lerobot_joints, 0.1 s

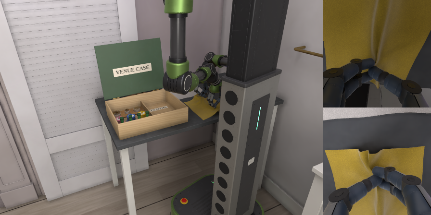R joints 5 -21 105 40 -80 93, 336 -172 52, 0 0 -100, -22 -98 0, 0, tips 0 0 140, 12 1 144, -12 8 144. L joints -68 -10 96 27 -55 136, 180 -137 51, 0 0 -100, -22 -98 0, 0, tips 0 -5 139, 12 -12 145, -12 -12 144. Torso joints 768. Base. Camera -668 861 715, 72 -51 -46, -60 -80 -4
{"right_j1.pos": 4.6, "right_j2.pos": -20.7, "right_j3.pos": 105.1, "right_j4.pos": 40.1, "right_j5.pos": -80.3, "right_j6.pos": 92.6, "right_grip.pos": 0, "right_thumb_x.pos": 0.0, "right_thumb_y.pos": -0.3, "right_thumb_z.pos": 140.3, "right_index_x.pos": 11.5, "right_index_y.pos": 0.9, "right_index_z.pos": 144.3, "right_middle_x.pos": -11.5, "right_middle_y.pos": 7.8, "right_middle_z.pos": 143.8, "left_j1.pos": -68.1, "left_j2.pos": -10.1, "left_j3.pos": 96.4, "left_j4.pos": 26.7, "left_j5.pos": -54.6, "left_j6.pos": 136.1, "left_grip.pos": 0, "left_thumb_x.pos": 0.0, "left_thumb_y.pos": -5.0, "left_thumb_z.pos": 139.3, "left_index_x.pos": 11.5, "left_index_y.pos": -12.5, "left_index_z.pos": 144.6, "left_middle_x.pos": -11.5, "left_middle_y.pos": -11.7, "left_middle_z.pos": 144.4, "t1.pos": 768.5, "forward.pos": 0.0, "left.pos": 0.0, "turn_left.pos": 0.0}

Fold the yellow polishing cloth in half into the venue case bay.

{"right_j1.pos": 4.4, "right_j2.pos": -20.7, "right_j3.pos": 105.6, "right_j4.pos": 40.1, "right_j5.pos": -80.6, "right_j6.pos": 92.9, "right_grip.pos": 0, "right_thumb_x.pos": 0.0, "right_thumb_y.pos": 17.7, "right_thumb_z.pos": 128.9, "right_index_x.pos": 11.5, "right_index_y.pos": -17.3, "right_index_z.pos": 133.7, "right_middle_x.pos": -11.5, "right_middle_y.pos": -6.8, "right_middle_z.pos": 136.6, "left_j1.pos": -68.2, "left_j2.pos": -10.2, "left_j3.pos": 96.9, "left_j4.pos": 26.5, "left_j5.pos": -55.0, "left_j6.pos": 136.5, "left_grip.pos": 0, "left_thumb_x.pos": 0.0, "left_thumb_y.pos": -20.9, "left_thumb_z.pos": 128.2, "left_index_x.pos": 11.5, "left_index_y.pos": 4.7, "left_index_z.pos": 137.1, "left_middle_x.pos": -11.5, "left_middle_y.pos": 5.0, "left_middle_z.pos": 136.8, "t1.pos": 768.5, "forward.pos": 0.0, "left.pos": -0.1, "turn_left.pos": 0.0}
